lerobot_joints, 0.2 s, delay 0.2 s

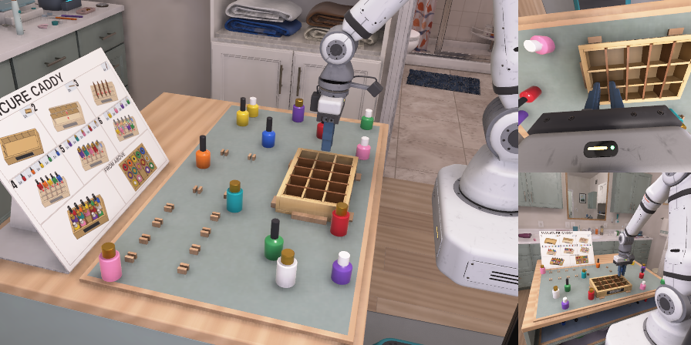R joints 2 10 132 0 38 -2, 426 -15 93, 0 0 -100, 1 100 0, 16. Torso joints 522. Base. Camera 336 1026 601, 20 -84 -50, -97 -25 4
{"j1.pos": 2.4, "j2.pos": 10.4, "j3.pos": 131.8, "j4.pos": 0.1, "j5.pos": 37.7, "j6.pos": -2.0, "grip.pos": 15, "t1.pos": 522.1, "forward.pos": 0.0, "left.pos": 0.0, "turn_left.pos": 0.0}

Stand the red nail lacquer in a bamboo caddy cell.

{"j1.pos": 14.0, "j2.pos": 8.5, "j3.pos": 125.4, "j4.pos": 0.1, "j5.pos": 46.0, "j6.pos": -13.5, "grip.pos": 33, "t1.pos": 522.0, "forward.pos": 0.0, "left.pos": 0.0, "turn_left.pos": 0.0}
